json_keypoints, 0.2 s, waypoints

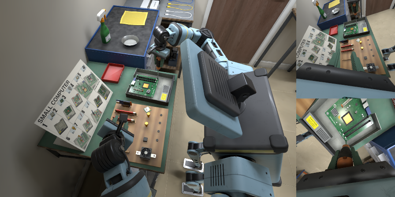R 457 -393 169, 0 2 -100, 90 -43 -1, 33. L 528 133 326, 16 -79 -59, -87 17 -47, 35. Base. Camera 365 417 911, 11 -57 -81, -98 -20 0
{"right": {"points": [456.3, -395.3, 288.6, 432.9, -381.4, 168.7, 480.7, -404.0, 168.4]}, "left": {"points": [509.6, 228.6, 396.0, 504.7, 137.9, 312.8, 552.1, 128.4, 338.4]}, "base": [0.0, 0.0, 0.000]}

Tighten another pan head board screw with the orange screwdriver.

{"right": {"points": [456.4, -395.8, 282.6, 447.5, -388.9, 162.7, 465.9, -396.7, 162.6]}, "left": {"points": [509.6, 228.5, 395.7, 504.7, 137.9, 312.5, 552.1, 128.4, 338.1]}, "base": [0.0, -0.2, 0.000]}
